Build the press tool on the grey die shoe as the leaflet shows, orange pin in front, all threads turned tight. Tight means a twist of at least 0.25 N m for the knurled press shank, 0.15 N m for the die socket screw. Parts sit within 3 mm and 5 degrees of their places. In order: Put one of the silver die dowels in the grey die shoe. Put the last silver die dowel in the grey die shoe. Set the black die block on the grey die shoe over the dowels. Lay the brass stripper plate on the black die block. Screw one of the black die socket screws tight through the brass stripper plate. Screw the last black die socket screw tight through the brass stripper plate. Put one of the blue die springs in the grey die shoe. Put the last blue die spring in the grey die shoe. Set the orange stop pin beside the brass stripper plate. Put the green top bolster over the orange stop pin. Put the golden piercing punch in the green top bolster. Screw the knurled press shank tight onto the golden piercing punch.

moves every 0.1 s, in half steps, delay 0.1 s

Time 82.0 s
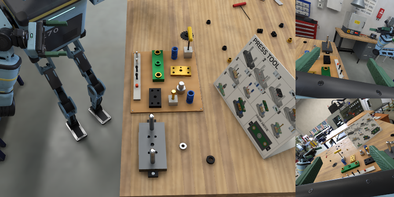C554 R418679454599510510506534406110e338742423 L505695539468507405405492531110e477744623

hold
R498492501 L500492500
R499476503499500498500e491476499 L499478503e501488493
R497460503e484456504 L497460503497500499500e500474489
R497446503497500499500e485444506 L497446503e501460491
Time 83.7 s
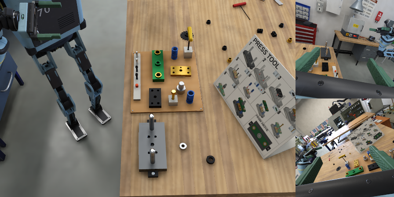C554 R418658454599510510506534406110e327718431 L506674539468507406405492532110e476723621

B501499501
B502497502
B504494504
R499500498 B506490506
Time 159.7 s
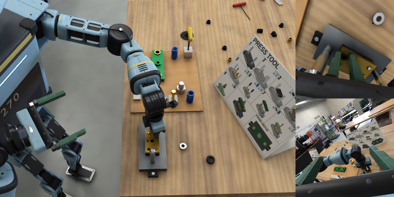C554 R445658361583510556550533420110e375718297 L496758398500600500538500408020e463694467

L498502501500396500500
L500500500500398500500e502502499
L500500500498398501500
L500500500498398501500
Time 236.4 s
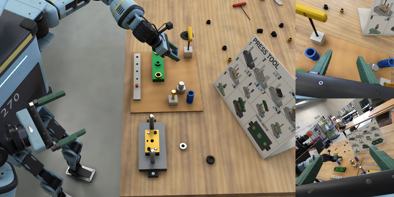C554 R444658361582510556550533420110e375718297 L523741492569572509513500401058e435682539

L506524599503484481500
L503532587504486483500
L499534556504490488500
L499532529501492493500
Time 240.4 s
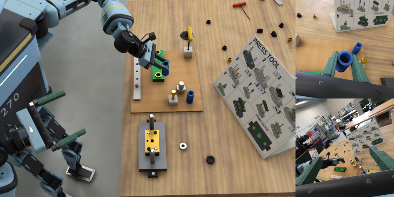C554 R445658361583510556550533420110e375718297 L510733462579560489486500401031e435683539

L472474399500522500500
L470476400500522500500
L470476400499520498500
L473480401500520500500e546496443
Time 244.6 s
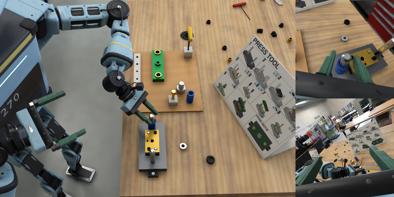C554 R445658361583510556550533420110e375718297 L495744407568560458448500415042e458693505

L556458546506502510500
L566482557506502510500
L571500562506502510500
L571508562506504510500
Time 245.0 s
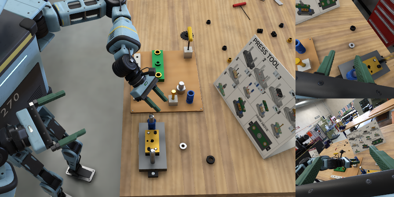C554 R444658361583510556550533420110e375718297 L506735416563567460447500415046e456684513

L571516562506504510500e492482516
L572520561506502509500e495484509
L570528560507502508500
L567534559508502510500
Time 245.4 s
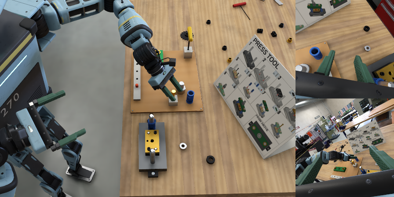C554 R444658361583510556550533420110e375718297 L521738430557573462445500417046e454680517

L560538553506502510500
L551540546506502509500
L534538531505502507500
L517532515503502503500
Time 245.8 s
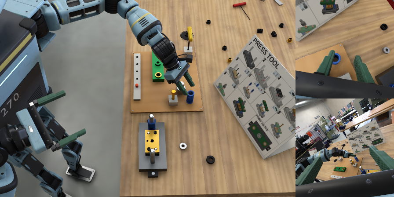C554 R445658361583510556550533420110e375718297 L535746442551579465443500418046e455681515

L506518504
hold
hold
L500500500
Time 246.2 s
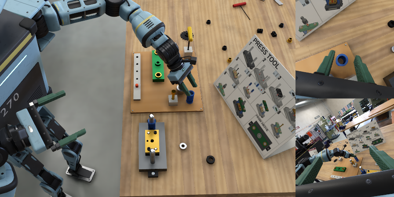C554 R445658361583510556550533420110e375718297 L537751444549580465443500418046e456683513

hold
L503506501
L503518501
L503528501
L503534501
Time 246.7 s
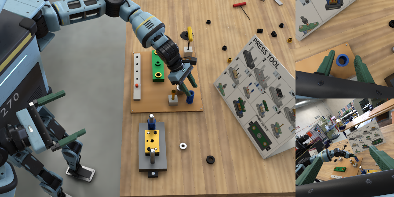C554 R444658361583510556550533420110e375718297 L537753444549580465443500418046e456684512

L503534501
L500530500
L500522500
L500510500
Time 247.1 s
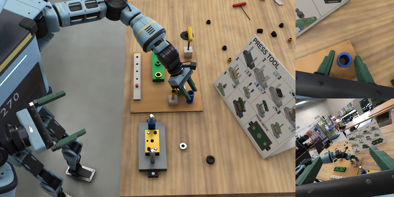C554 R445658361583510556550533420110e375718297 L538760444549580465443500418046e457687511

hold
hold
L500500500500500500460
L500500500500500500460
L500500500500500500460
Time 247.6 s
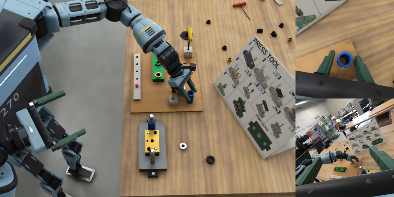C554 R444658361583510556550533420110e375718297 L538761444549580465443500418045e457688510

L500500500500500500468
hold
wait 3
L498484496
L494464490
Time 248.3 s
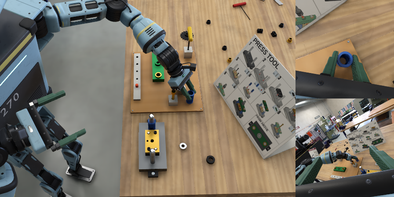C554 R445658361583510556550533420110e375718297 L538761444549580465443500418031e457688510

L483444470500502500500e502470504
L469438450500504500500e506466498
L460438434500506500500
L457446425
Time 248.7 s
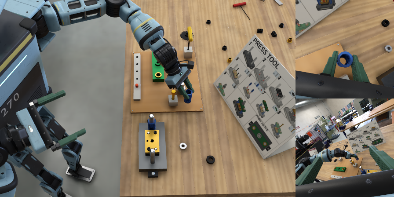C554 R445658361583510556550533420110e375718297 L533749436549580464441500419031e457682511

L454450417500504500500
L451454416500506500500
L451458416
L451460416500504500500e516478455
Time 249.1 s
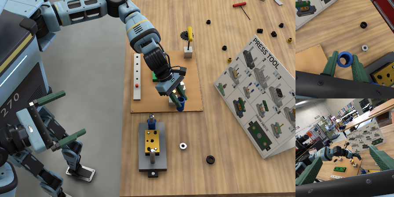C554 R445658361583510556550533420110e375718297 L523738418548580463438500421031e459678506

L449462413500506500500e516476448
L448466413
L448470413500504500500
L448472413500506500500
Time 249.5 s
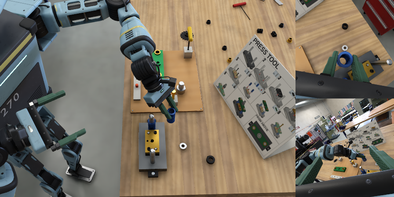C554 R445658361583510556550533420110e375718297 L512731399546580461436500423031e463674495

L449472411
L449476411498504501500
L449484413498504501500e503486428
L453492422500504500500
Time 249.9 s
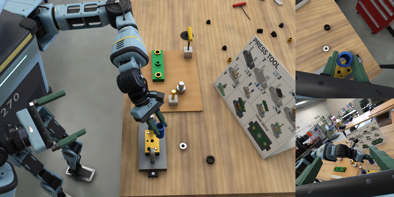C554 R445658361583510556550533420110e375718297 L500725380545580459433500426031e465672480

L467506444500504500500
L481516469
L493514488
hold
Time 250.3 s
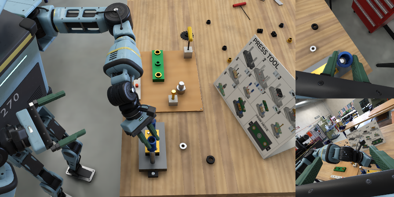C554 R445658361583510556550533420110e375718297 L494727369544580459432500427031e465671469

hold
hold
L501510502
L502520504
L503524501
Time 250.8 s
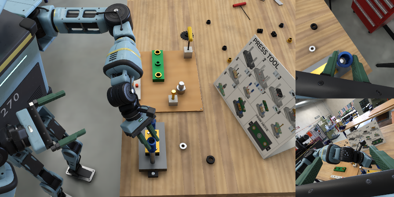C554 R444658361583510556550533420110e375718297 L494728369544580458431500427031e465672468

L502526499
L500540500
L499554503502500499500
L501566502
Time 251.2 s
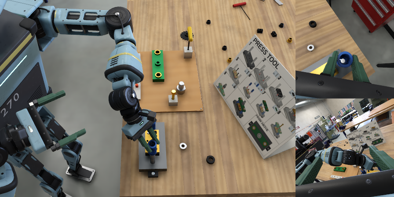C554 R444658361583510556550533420110e375718297 L494735369544580458431499427031e465676468

L501574502
L501572502
L501562502
L501546502
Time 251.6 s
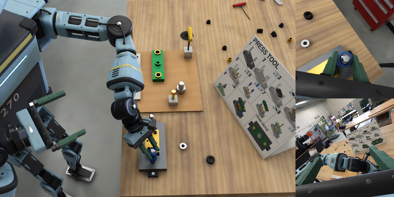C554 R445658361583510556550533420110e375718297 L494750369544580459431500427031e465684466

L501526502
L501512502
hold
hold
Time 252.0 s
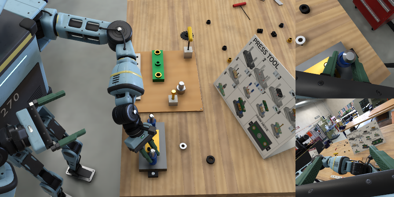C554 R444658361583510556550533420110e375718297 L494756369544580458431500427031e464688465

L501504502500500500511
hold
hold
hold
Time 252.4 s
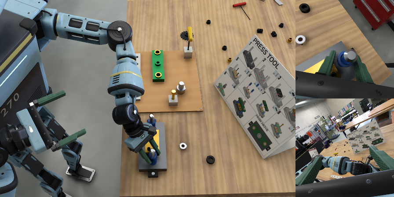C554 R445658361583510556550533420110e375718297 L494757369544580458431500427042e464689466

L500496500
L500482500
L500462500
L498436501e504456505
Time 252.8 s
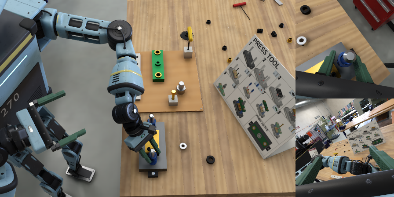C554 R445658361583510556550533420110e375718297 L494754369544580458431500427042e464688466

L496420506500498500500
L493426535500490500500
L487448568497484499500
L485468590497482497500
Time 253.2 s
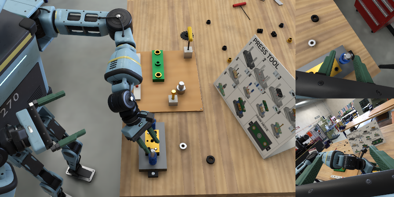C554 R444658361583510556550534420110e375718297 L493739375546579460435500424042e465678470

L482484600498482496492
L481496603499482498500
L481504603499482498500
L483510602498482496500
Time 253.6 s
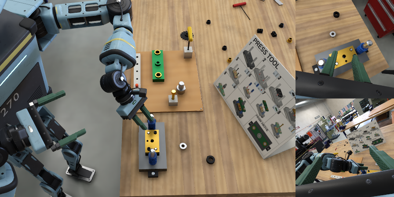C554 R445658361582510556550533420110e375718297 L489735396553577466446500416034e464676489

L482514604498480496500
L481514603497480499500
L481516603499482498500e468506580
L483522602498482496500e463508578
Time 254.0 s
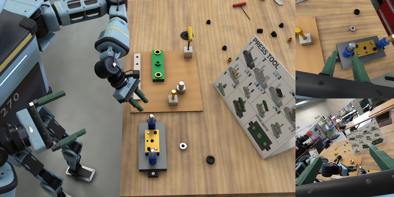C554 R445658361582510556550533420110e375718297 L485738419559576473459499409034e459679507

L484524599498482496500
L482524600498480496500
L482530598500480496500
L483536596500482496500
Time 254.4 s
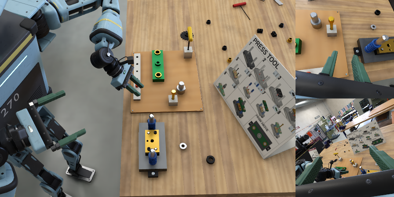C554 R444658361582510556550533420110e375718297 L481743441565573481472500404034e449681524

L484540593499482498500
L485546586499482498500
L486552572501484497500
L493550546501488497500
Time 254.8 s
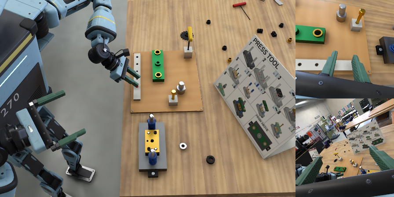C554 R444658361582510556550533420110e375718297 L477752461569572490485500401034e436684538

L498540520499494498500
L500522504
L500506500
hold
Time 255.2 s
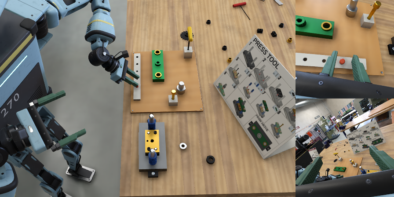C554 R445658361583510556550533420110e375718297 L476759465570571492489500401034e434687539

hold
L501516502
L503530501
L503534501
L500530500e514506486
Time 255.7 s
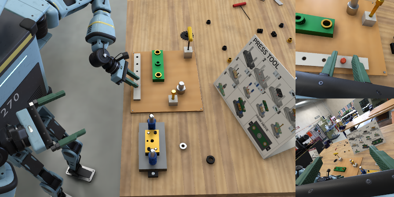C554 R444658361583510556550533420110e375718297 L477762465570571492490500401034e435688538

L500518500e511502489
hold
hold
L500500500500498500466
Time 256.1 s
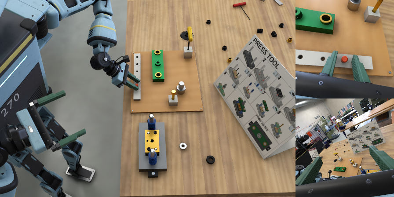C554 R445658361583510556550533420110e375718297 L477767465570571492490500401034e437689537

hold
hold
hold
hold
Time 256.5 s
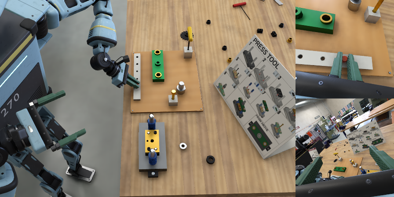C554 R445658361583510556550533420110e375718297 L477767465570571493490500400012e437689536

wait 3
L500482500500502500500
L498464494
L490454465500506500500
L484454435500512500500
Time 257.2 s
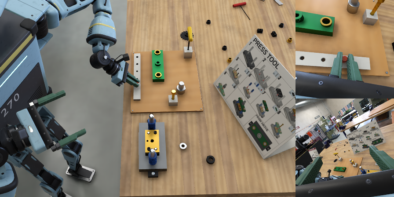C554 R445658361583510556550533420110e375718297 L476763465570571492489500401012e436688538

L486458413500516500500
L492466402500516500500
L499472397500516500500e563500421
L505476396500516500500e559496416
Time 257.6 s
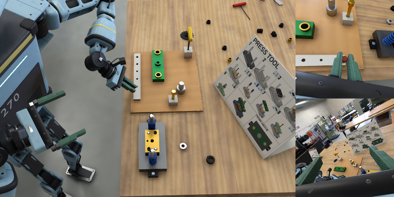C554 R445658361583510556550533420110e375718297 L474754447569571485479500402012e446688528

L512480396500518500500e550494417
L515484394500518500500
L523486398500516500500
L528488398500516500500
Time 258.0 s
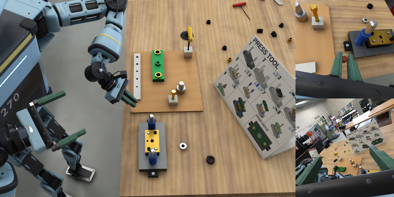C554 R445658361583510556550533420110e375718297 L476749424566571476466500406012e457687509

L530490399500518500500
L533494400500518500500
L536500408498516501500
L535508417498514501500
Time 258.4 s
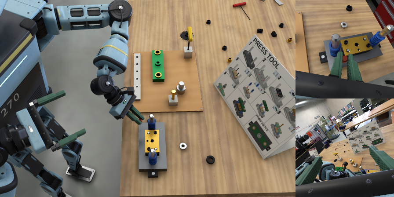C554 R445658361583510556550533420110e375718297 L483748402562571469455500411012e463686492

L526516442499510498500
L515522468499508498500
L508516488
hold
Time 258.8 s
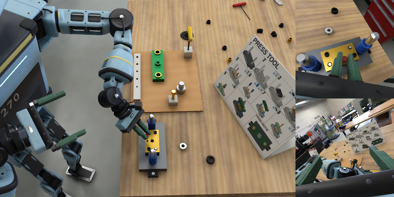C554 R445658361583510556550533420110e375718297 L489751388560571463447500415012e465688482

hold
hold
L499510503
L497516503
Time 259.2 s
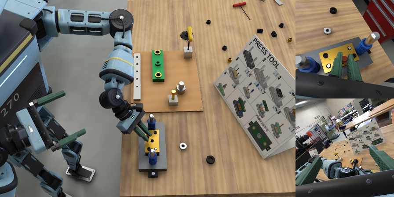C554 R444658361583510556550533420110e375718297 L489751388560571463447500415012e465688482

L498516501
L500514500
L500514500
L500512500
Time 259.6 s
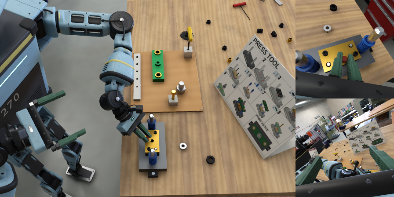C554 R445658361583510556550533420110e375718297 L489755388560571462447500415012e464690482

L501514502
L501512502e500500496
L500508500
hold
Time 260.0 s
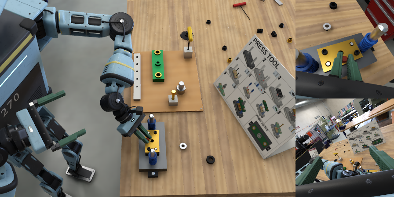C554 R444658361583510556550533420110e375718297 L489757388560571462447500415012e464691481

hold
L500504500501500502512
hold
hold
L500498500
